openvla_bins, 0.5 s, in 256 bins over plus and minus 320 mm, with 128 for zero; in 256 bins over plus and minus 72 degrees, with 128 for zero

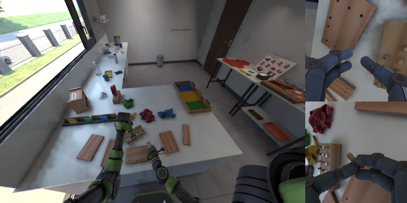R -6 350 785, -9 -1 100, 54 84 6, 0, tips 0 -6 129, 12 8 132, -12 5 130. L -156 283 817, 29 86 41, -47 -25 85, 13, tips 0 16 146, 12 -14 147, -12 -14 147. Base. Head -6 43. Camera 1710, 0 -73 -69

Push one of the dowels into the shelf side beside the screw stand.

115 121 145 142 126 77 0 128 128 128 128 128 128 128 128 128 149 122 138 119 137 120 26 128 128 128 128 128 128 128 128 128 128 128 128 128 128
